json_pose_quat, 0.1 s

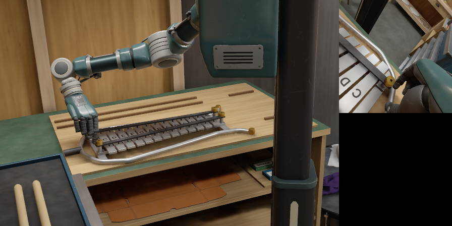R 499 -218 70, -2 2 -100, -70 71 3, 14, tips 14 27 125, 14 70 126, 7 43 74, -10 41 66, -22 40 59. Base. Camera -9 1125 692, 17 -91 -37, -98 -17 -5
{"arm": {"position": [0.499, -0.218, 0.070], "rotation": [0.003, 0.380, -0.925, -0.013], "gripper": 0.014, "thumb": [0.014, 0.027, 0.125], "index": [0.014, 0.070, 0.126], "middle": [0.007, 0.043, 0.074], "ring": [-0.010, 0.041, 0.066], "little": [-0.022, 0.040, 0.059]}, "base": [0.000, 0.000, 0.000]}

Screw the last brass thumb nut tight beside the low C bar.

{"arm": {"position": [0.493, -0.235, 0.070], "rotation": [0.003, 0.381, -0.925, -0.011], "gripper": 0.012, "thumb": [0.015, 0.028, 0.124], "index": [0.014, 0.065, 0.125], "middle": [0.006, 0.043, 0.074], "ring": [-0.010, 0.040, 0.065], "little": [-0.021, 0.040, 0.059]}}
